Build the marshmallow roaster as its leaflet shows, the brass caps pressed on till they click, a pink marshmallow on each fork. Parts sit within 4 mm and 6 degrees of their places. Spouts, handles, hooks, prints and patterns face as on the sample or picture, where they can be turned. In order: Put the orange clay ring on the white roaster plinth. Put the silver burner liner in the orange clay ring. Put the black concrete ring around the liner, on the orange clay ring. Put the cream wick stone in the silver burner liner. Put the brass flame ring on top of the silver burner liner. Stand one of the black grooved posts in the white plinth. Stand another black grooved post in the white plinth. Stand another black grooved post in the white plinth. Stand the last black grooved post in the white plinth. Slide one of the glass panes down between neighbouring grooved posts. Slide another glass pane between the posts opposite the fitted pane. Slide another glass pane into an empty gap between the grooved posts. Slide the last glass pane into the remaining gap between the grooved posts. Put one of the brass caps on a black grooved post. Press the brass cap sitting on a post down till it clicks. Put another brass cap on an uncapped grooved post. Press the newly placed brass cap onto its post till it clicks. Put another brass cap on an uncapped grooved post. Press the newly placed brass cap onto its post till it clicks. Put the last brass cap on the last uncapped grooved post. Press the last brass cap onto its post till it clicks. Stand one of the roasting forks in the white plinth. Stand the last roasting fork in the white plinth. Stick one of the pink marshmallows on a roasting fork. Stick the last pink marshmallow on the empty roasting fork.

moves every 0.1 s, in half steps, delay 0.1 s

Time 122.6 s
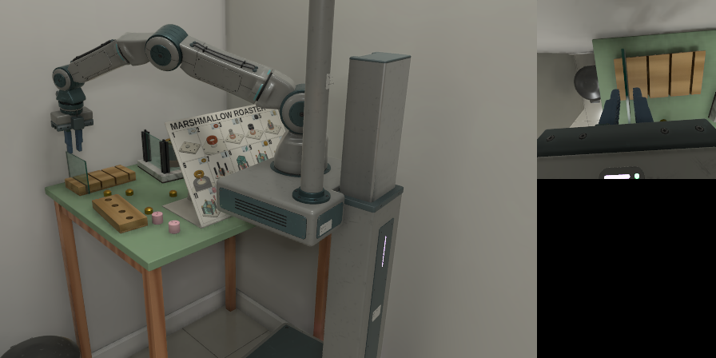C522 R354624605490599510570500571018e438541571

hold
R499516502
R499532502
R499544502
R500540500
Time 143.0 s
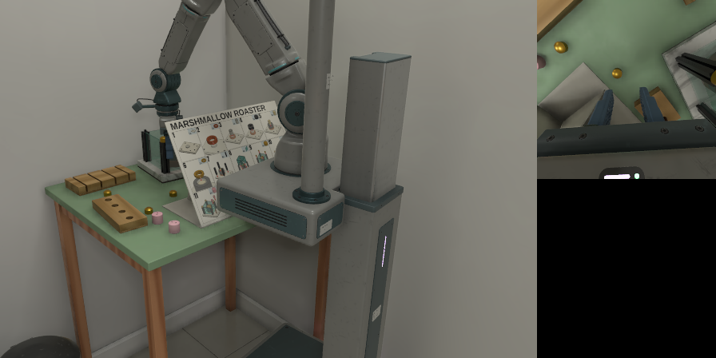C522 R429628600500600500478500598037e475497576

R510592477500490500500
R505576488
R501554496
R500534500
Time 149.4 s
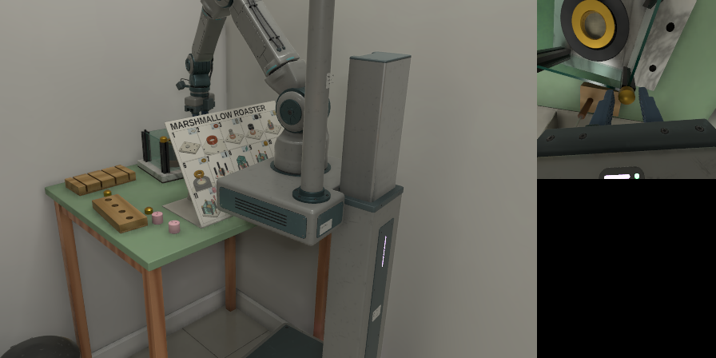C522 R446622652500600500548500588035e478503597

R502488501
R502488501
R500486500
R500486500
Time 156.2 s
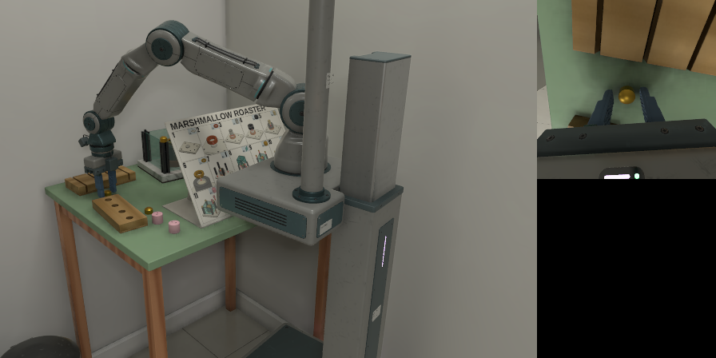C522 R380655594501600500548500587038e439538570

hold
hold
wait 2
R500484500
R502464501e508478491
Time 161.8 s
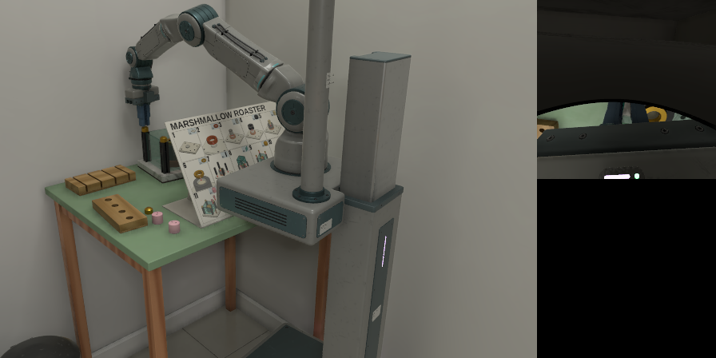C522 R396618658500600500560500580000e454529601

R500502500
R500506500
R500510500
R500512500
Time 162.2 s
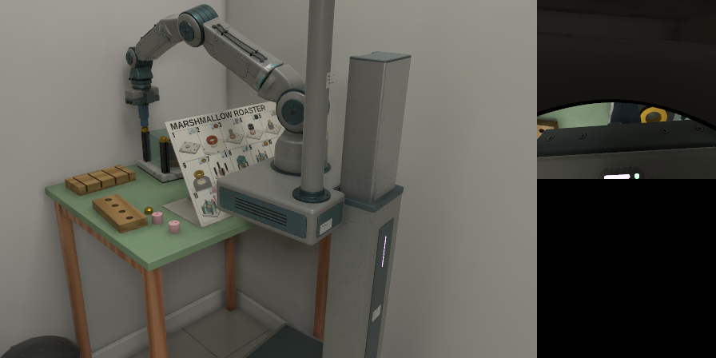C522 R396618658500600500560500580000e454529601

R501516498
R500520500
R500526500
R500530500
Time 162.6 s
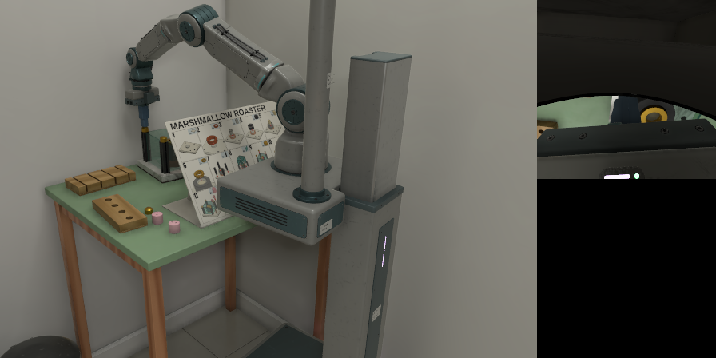C522 R396619659499600500560500580000e454529601

R501534498
R500538500
R500542500
R500548500
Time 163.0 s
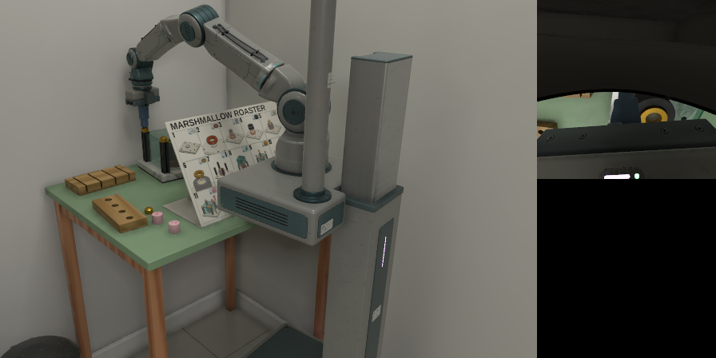C522 R396619659499600501560500580000e454529601

R500552500
R496504505500500500500
hold
R495504503500500500500
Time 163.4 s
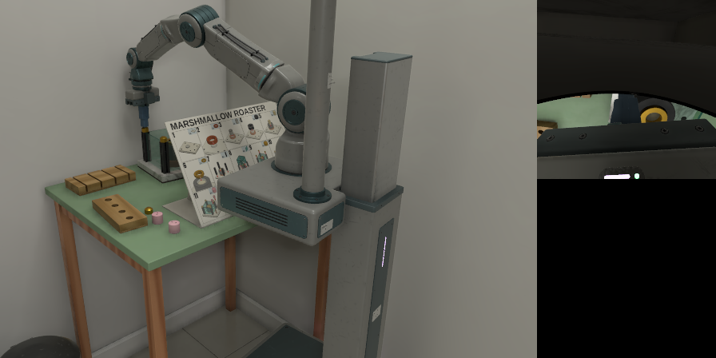C522 R395619659499600501560500580000e454529601

R503506497
hold
hold
hold
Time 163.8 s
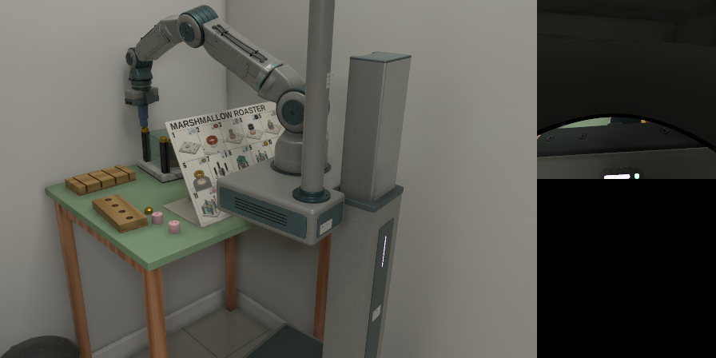C522 R395619659499600501560500580000e454529601

R501490496500498500500
R502476489498494499500
R508464470498486499500
R514468446498476499510
R519478426498466499500
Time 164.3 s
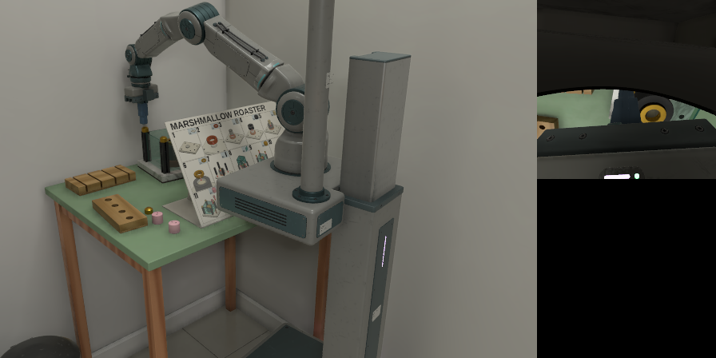C522 R396615657500600500556500583000e455526600

R519492416498460496506
R520500415498460496500
R522504413498460496507
R523504412498460496500
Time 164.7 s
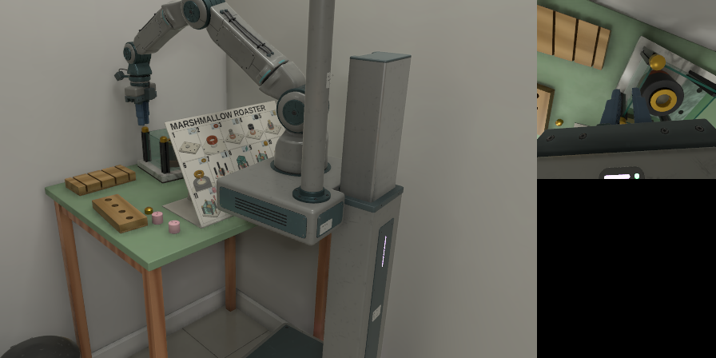C522 R400613641501600499533500594016e459516591

R522506413498458496507
R520510415500458494500
R522512416501460496507
R522514413501460496500
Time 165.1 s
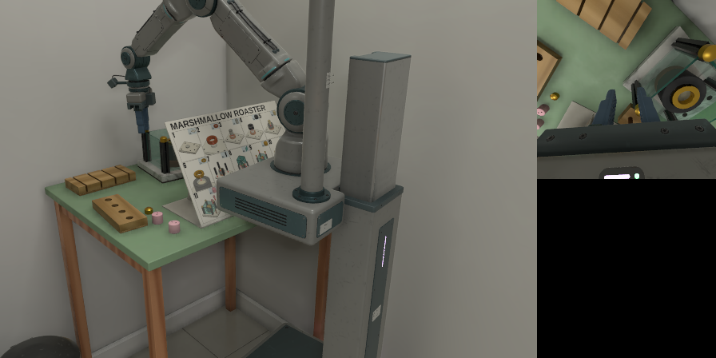C522 R405614621505600500502500600037e464507582

R522514413500460497500
R522518413500460494500
R522520416500460494500
R522524416501460496500
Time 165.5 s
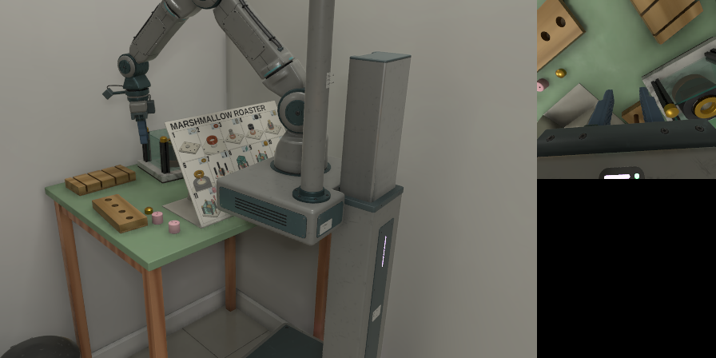C522 R409617606507600502477500597037e466503577

R520526415500458497500
R520530415501458496500e498494459
R520536415503460497500
R520544415503460497500
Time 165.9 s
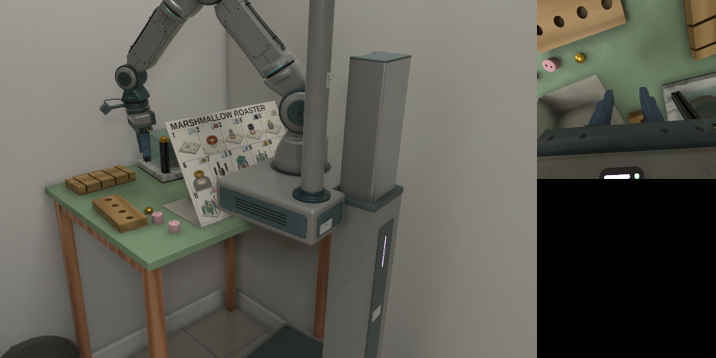C522 R413622589508600504450500587037e467501570

R522550416503460497500
R521562420503462497500
R518574423503464497500
R513578442501472498500
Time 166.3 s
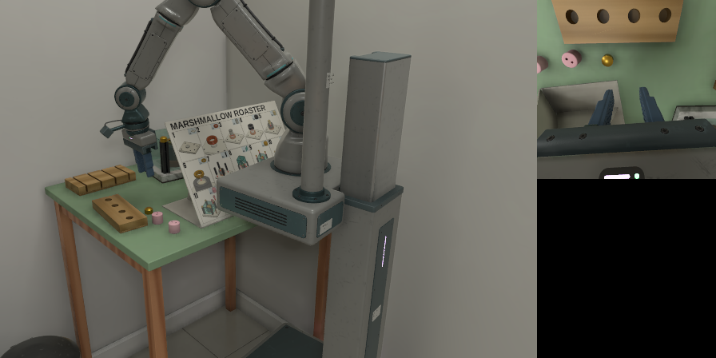C522 R417632573509599509429500570037e464503562

R509570465501482498500
R503554487
R501536496
R500518500
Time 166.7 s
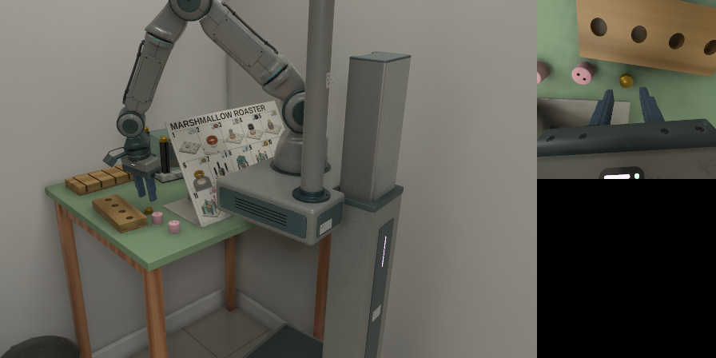C522 R419646564509599511419500559037e456511556

hold
hold
hold
R500512503
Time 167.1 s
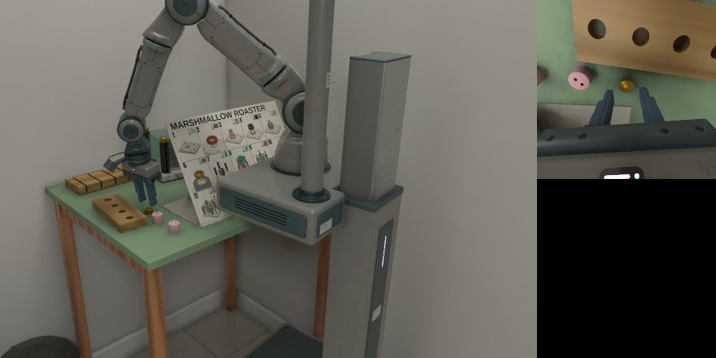C522 R419648564508599511419500559037e454512556

R500524503
R500532503
R500528500499500502500
R500520500
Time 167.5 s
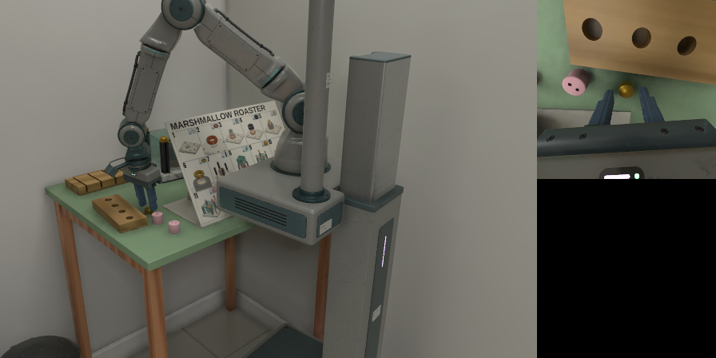C522 R419653565508599511420500559037e451516556

R500514500
hold
hold
hold
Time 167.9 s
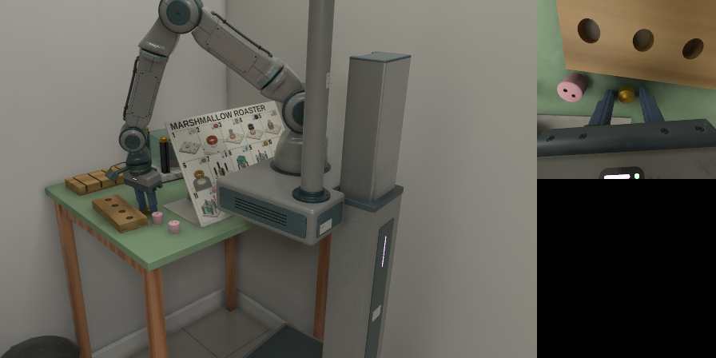C522 R419655564508599510420500559037e450517557

R500500500500500500463
R500500500
hold
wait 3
R502484501
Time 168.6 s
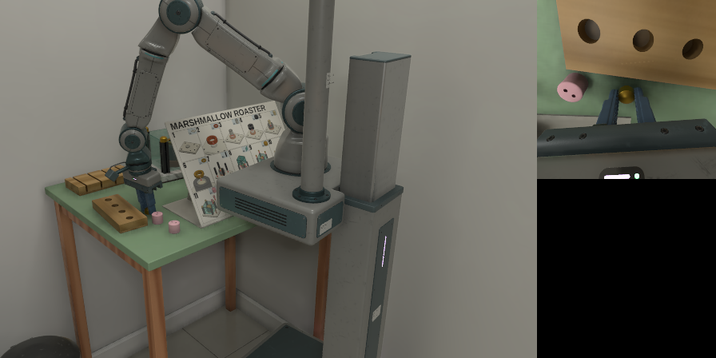C522 R419655564508599510420500559022e450517556

R500464503
R495440512
R493424523500502500500
R485414545
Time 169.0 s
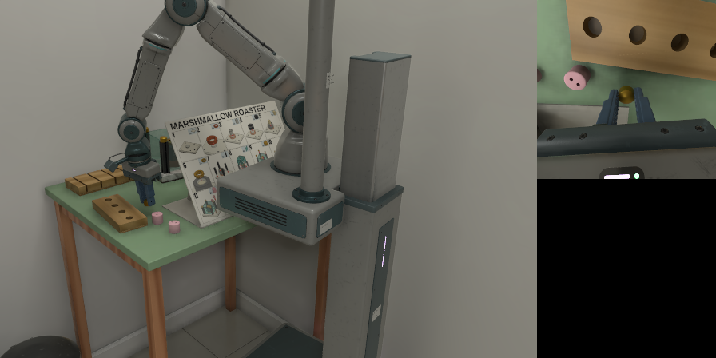C522 R419647566508599511419500559022e454513557

R481410562500504500500
R476416580500506500500
R474426588500506500500e528476538
R476436598501506498500e520486538
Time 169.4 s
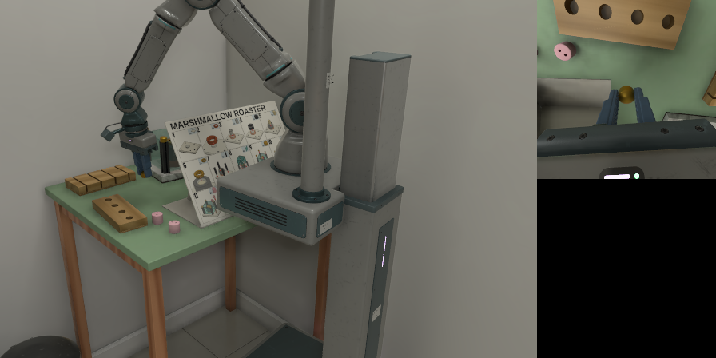C522 R415630579508599510422500562022e463504565

R478444602501506498500e514494541
R481452608500506500500e512500544
R484456610500508500500
R490462613500508500500
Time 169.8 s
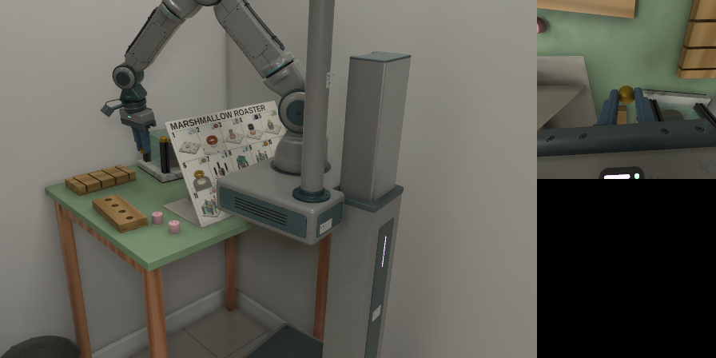C522 R410618602509599510425500566022e467503575

R494468614500508500500
R500474616500506500500
R503478616502508501500
R507482617502508501500
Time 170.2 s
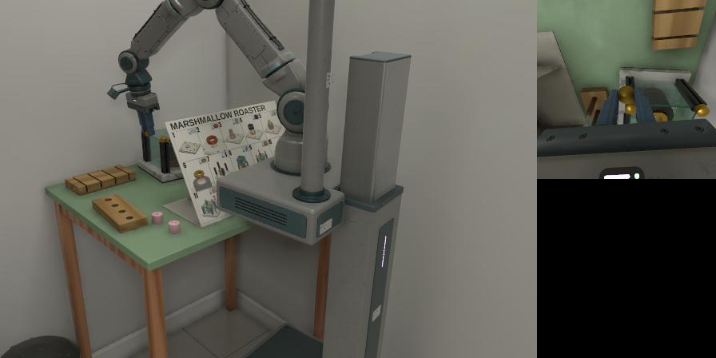C522 R409613622510599509428501569022e467504583

R515486618500508500500
R520492618501506498500
R526496617501508498500
R530500615502508501500
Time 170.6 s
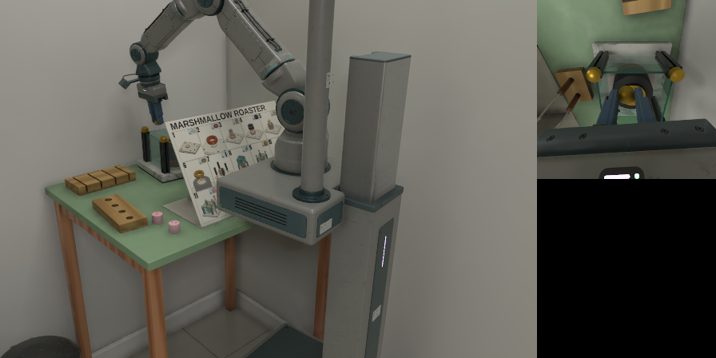C522 R413611648511599509432501573022e468511597

R533502615502508501500
R538508612500506500500
R541514606500506500500
R538522591500506500500
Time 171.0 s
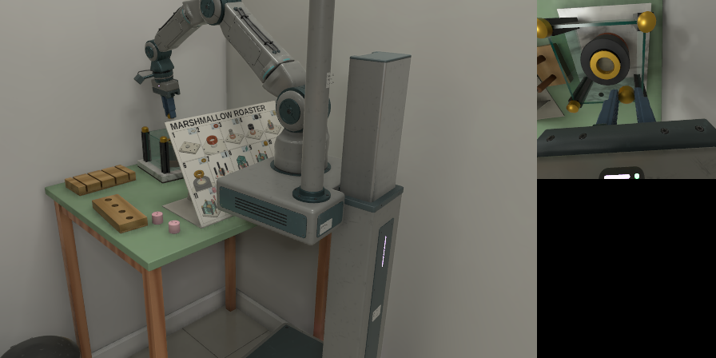C522 R419612668511599508435501576022e469516606

R531526569
R517528538502502501500
R507528514
R502516501
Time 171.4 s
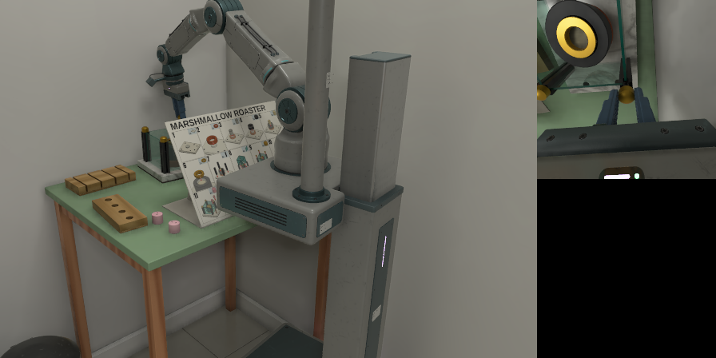C522 R424617681511599508437500578022e470523615

R498506499
hold
hold
hold
R501502498
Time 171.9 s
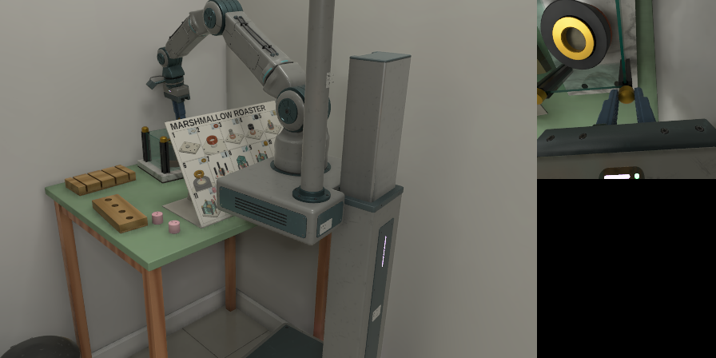C522 R424618680510599509437500578022e470524616

R501506498
R501510498
R501510498
R500508500
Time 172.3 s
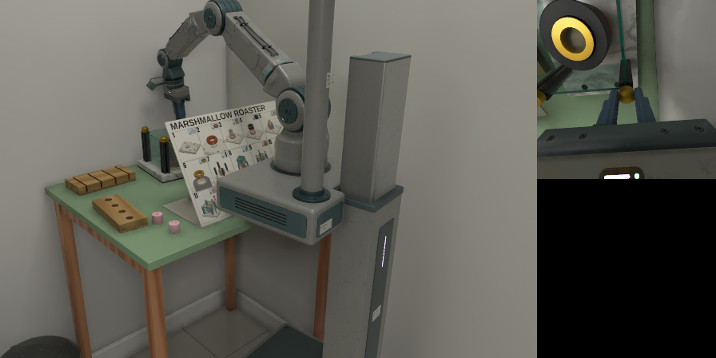C522 R424620680510599509437500578022e470524616

R500506500
R500506500
R500506500
R500502500500500500512
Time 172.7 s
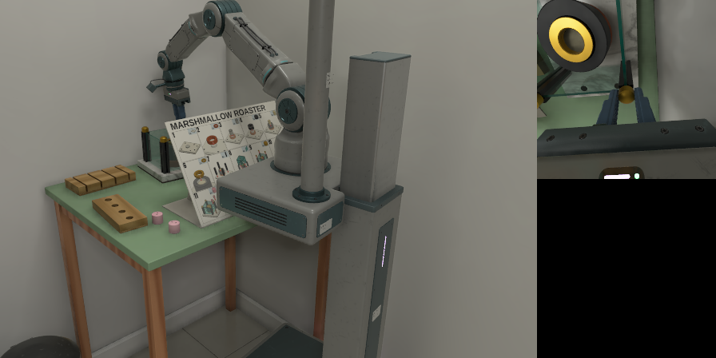C522 R424621680510599509437500578022e469524616

R500500500
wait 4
R500498500499500502500
R500494500496500505500
R500490500493500508500
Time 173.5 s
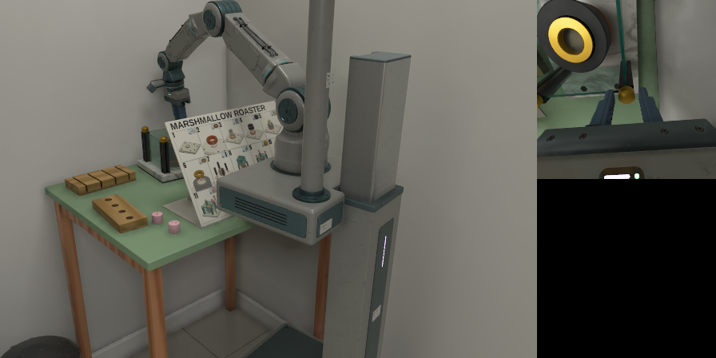C522 R424621680510599508437500578034e470524617

R500486500492500509500
R500488500492500509500
R500488500492502509500
R501488498492500509500
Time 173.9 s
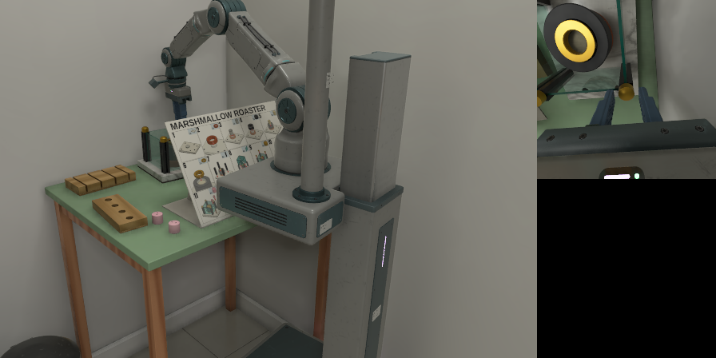C522 R424619680504600503438500578034e474523619

hold
R500496500
hold
R500500500500500500466
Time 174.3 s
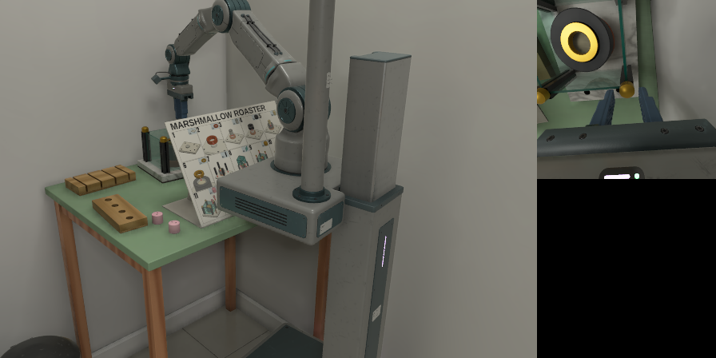C522 R424618680501600500438500578034e475523619

hold
hold
hold
R500502500
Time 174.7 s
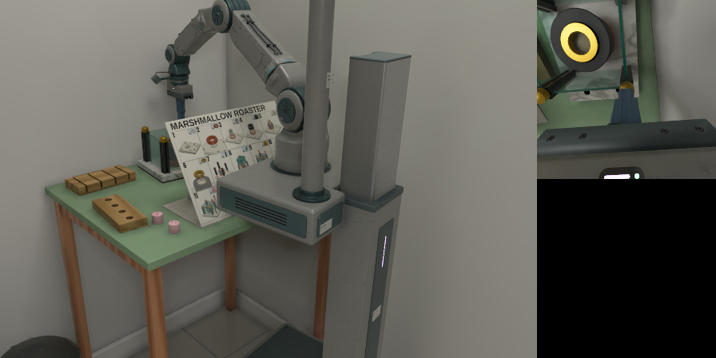C522 R424618680501600500438500578000e475523619

R500506500
R500510500
R500512500
R500516500
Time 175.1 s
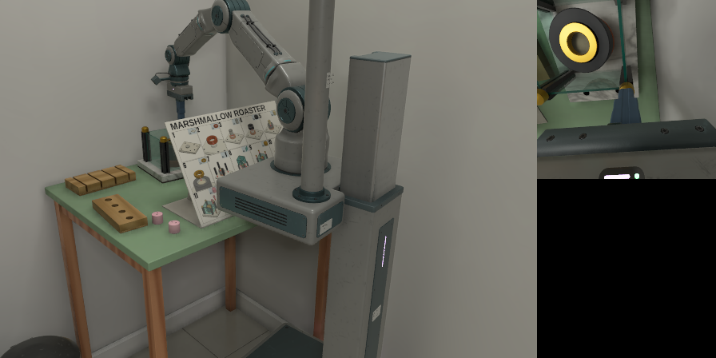C522 R424618680500600500438500578000e475523620

R500520500
R500524500
R500530500
R500534500
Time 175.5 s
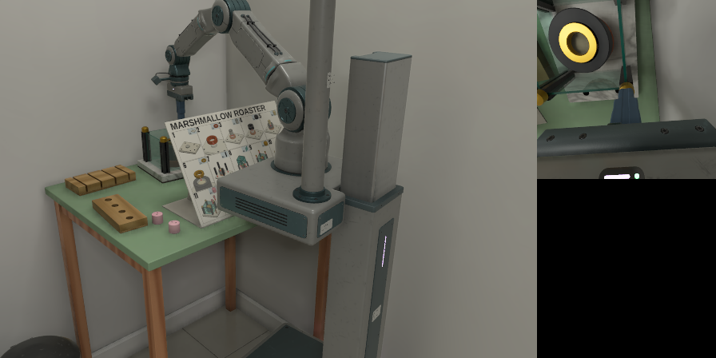C522 R424618680500600501438499578000e475523620

R500540500e489516504
R500544500e489516504
R501548498e489518506
R500552500e491520508
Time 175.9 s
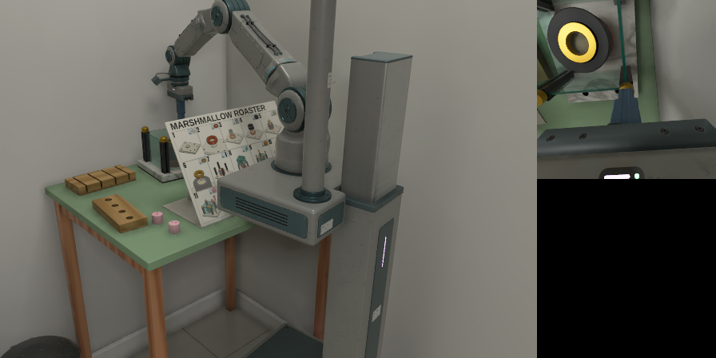C522 R424619680500600501438499578000e474523619

R496504505498500499500
R499504502
hold
hold
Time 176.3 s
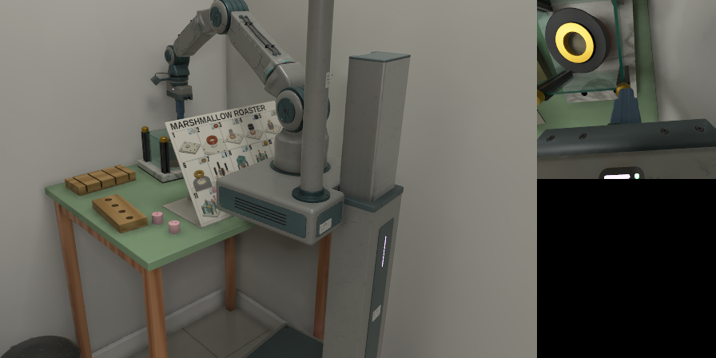C522 R423619681500600501437500578000e474523619

hold
hold
hold
R502490494498500499500
R504472493498502499500
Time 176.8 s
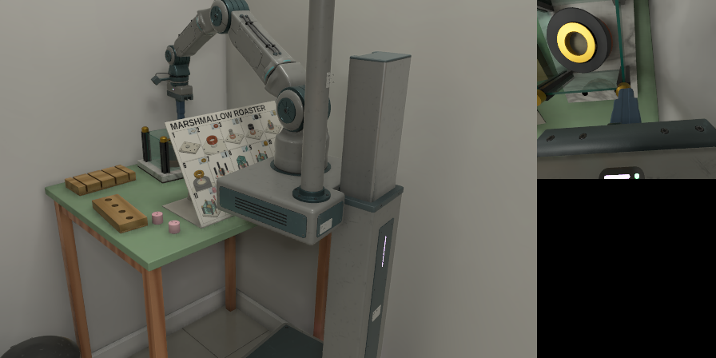C522 R424618681500600501437499578000e474523619

R506446484498508499500
R512428471501514498510
R522422450503522497508
R530424431501532496513
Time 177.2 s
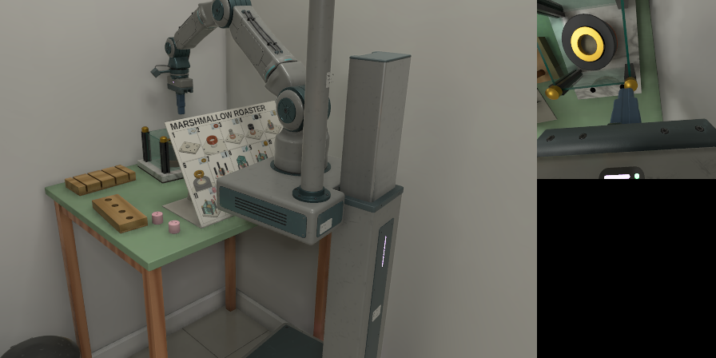C522 R425608676501600501443500582007e478513612

R535438419501538496500
R535450417502540494508
R536462415501538493500
R536468412501538493503
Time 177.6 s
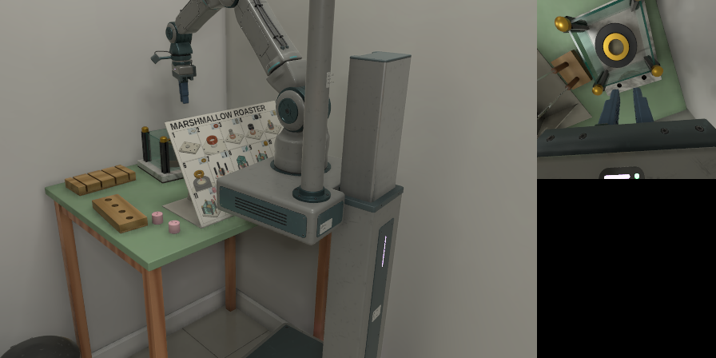C522 R431597663504600502462500593019e482503602

R537478413501540493500
R537484413500540494500
R535490414498540493500
R535494414498540493500
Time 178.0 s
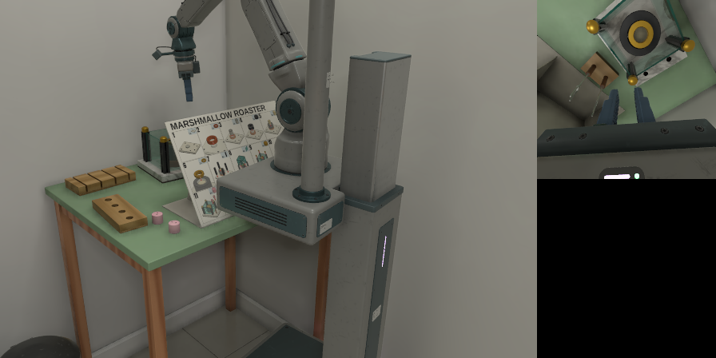C522 R439592645508600501489500599022e488493589

R536502412498540493500
R536510415500538494500
R531520427500532494500
R523526443498526496500
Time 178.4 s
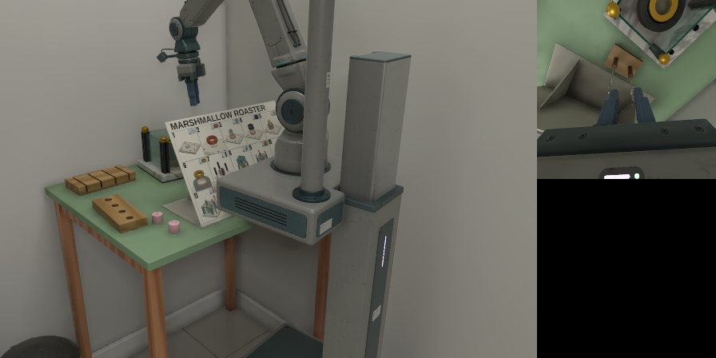C522 R447593626513599497519500598022e495487578

R513530466497516497500
R506528487
R501518498
hold
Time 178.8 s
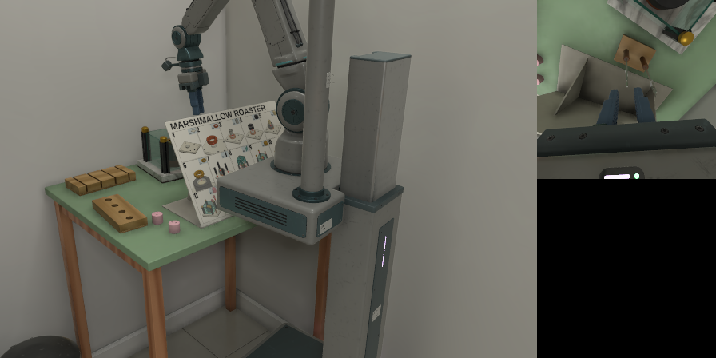C522 R450597620514599495528501596022e494487577

R500500500
hold
hold
R499514502
R497528503503500500500
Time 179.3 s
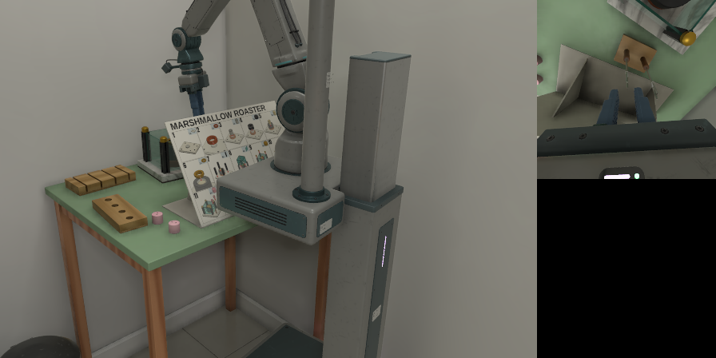C522 R450598620514599495528501596022e494487577

R497542503
R499548502
R503556500
R502558501
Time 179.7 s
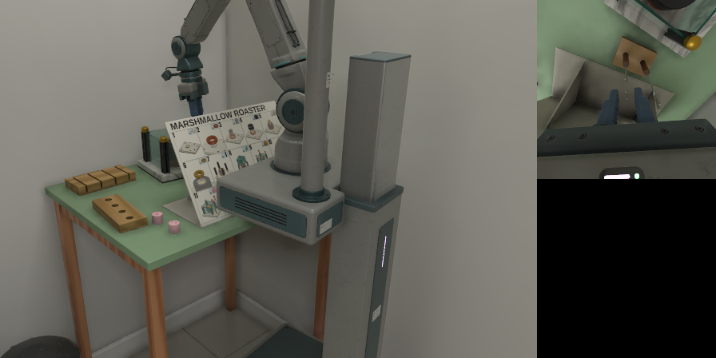C522 R449606620514599496528500596022e490489579

R500554500
R500546500
R500534500
R500522500
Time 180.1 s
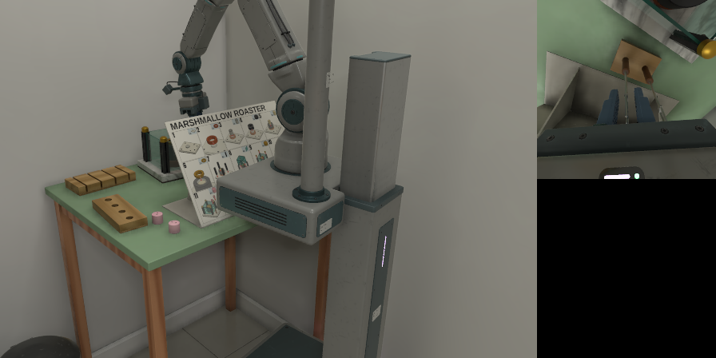C522 R449617620514599496528500596022e483494584

R500510500
hold
hold
R500500500500498500478
hold
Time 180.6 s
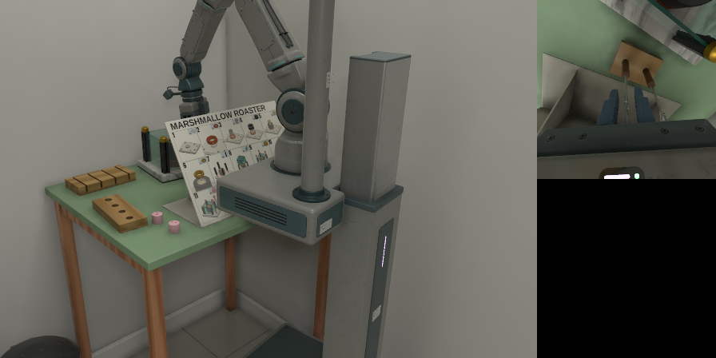C522 R449619620514599496528500596022e482494584

R500500500500500500500
hold
R500498500
R500490500
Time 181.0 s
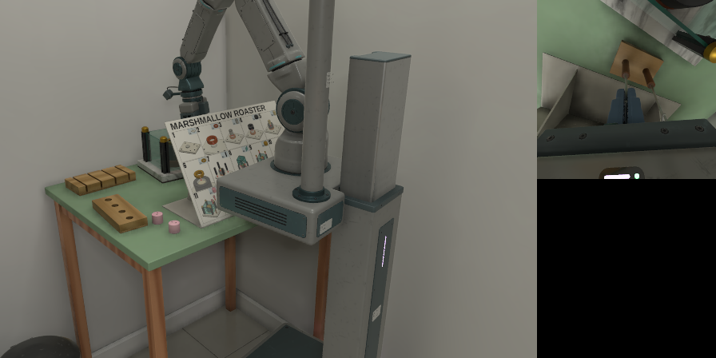C522 R449619620514599496528500596003e482494584

R500480500
R500464500
R500448500
R500428506500498500500
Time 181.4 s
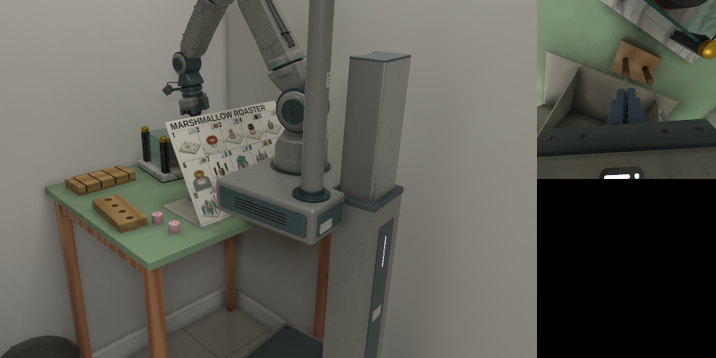C522 R449613620514599496528500596003e486492582

R500414513500494500500
R496402526500488500500
R493398539500484500500
R491400556500476500500
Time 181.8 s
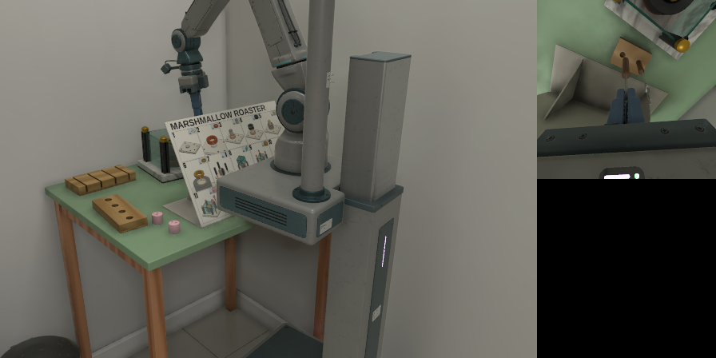C522 R449597624514599497522500598003e493488579

R490410570500470500500
R488426585500464500500
R486444590500462500500
R486464593501460498500
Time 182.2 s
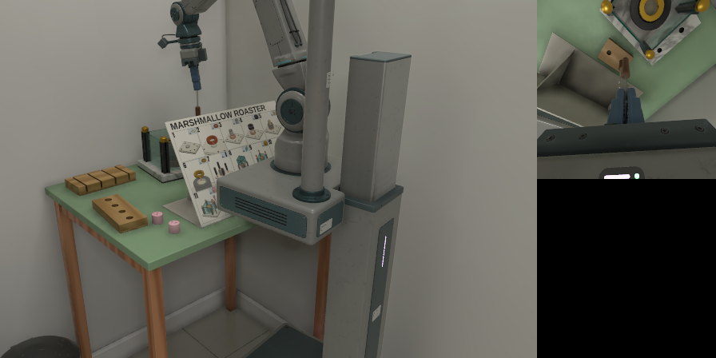C522 R446579641514599500498500600003e495488582

R486480593501460498500
R487498595500458500500e465530549
R486512596500460500500
R484532595500460500500
